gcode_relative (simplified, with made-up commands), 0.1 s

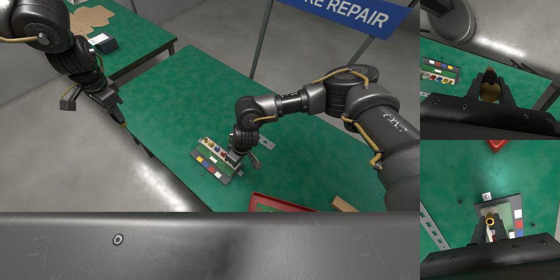R 404 -108 852, 0 0 -100, -74 67 0, 17. L 471 300 1075, -1 0 -100, 60 80 0, 32. Base. Head 0 60. Camera 117 0 1528, 50 0 -87, 0 -100 0

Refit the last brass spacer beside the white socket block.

T1 G91 G1 X-0.1 Y0.3 Z-2.6 A0.0 B0.0 C0.0 S11.0
T2 G91 G1 X0.0 Y0.0 Z0.0 A0.0 B0.0 C0.0 S0.0
